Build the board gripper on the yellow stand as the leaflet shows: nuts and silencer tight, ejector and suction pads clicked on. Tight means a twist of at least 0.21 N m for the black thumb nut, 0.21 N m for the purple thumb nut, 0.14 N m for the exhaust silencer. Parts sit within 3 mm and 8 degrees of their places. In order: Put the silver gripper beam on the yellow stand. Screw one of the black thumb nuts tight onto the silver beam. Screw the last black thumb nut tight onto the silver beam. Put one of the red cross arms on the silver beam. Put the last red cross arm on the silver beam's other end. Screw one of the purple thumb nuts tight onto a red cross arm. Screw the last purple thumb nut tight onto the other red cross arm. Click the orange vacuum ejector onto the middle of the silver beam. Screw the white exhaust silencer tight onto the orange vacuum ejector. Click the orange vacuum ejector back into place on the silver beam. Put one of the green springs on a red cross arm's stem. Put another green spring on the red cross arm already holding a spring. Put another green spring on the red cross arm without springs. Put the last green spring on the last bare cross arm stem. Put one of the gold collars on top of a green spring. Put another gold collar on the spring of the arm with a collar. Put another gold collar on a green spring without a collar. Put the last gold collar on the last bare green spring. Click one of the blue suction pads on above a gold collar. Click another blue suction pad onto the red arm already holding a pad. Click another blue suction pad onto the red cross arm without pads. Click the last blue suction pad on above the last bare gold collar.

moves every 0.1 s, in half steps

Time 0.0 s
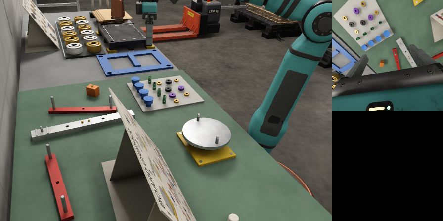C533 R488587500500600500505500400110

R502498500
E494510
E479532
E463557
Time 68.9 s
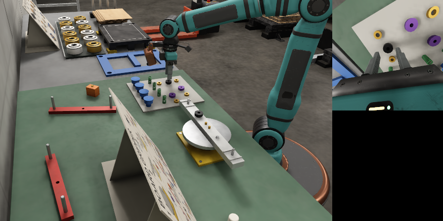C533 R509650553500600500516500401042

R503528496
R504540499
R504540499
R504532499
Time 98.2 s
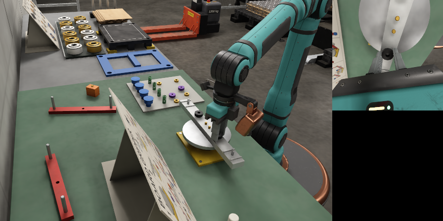C533 R546639427500600500567500574028

R500498503500648500500
R500498503500648500500
R501498503500648500500
R502498502500648500500
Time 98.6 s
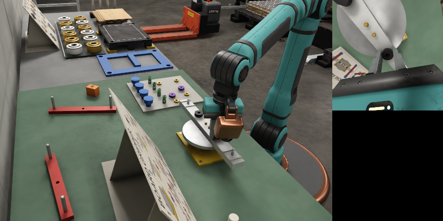C533 R546639427500600500600500490028

R502498504500646500500
R503498504500646500500
R502498504500648500500
R502498503500648500500
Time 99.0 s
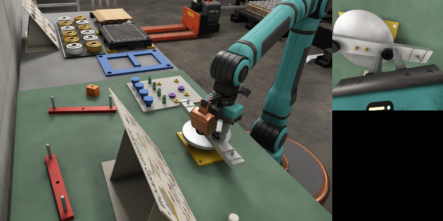C533 R545639427500600500569500428028

R503498503500648500500
R502498504500648500500
R501498503500648500500
R502498502500648500500
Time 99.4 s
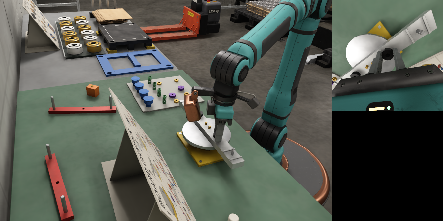C533 R545640427500600500483500401028

R502498502500648500500
R502498501500648500500
R501498502500648500500
R501498502500646500500
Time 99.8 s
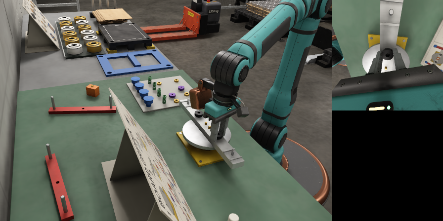C533 R546640427500600500416500445028

R502498501500646500500
R502498501500648500500
R501498502500648500500
R502498502500624500500
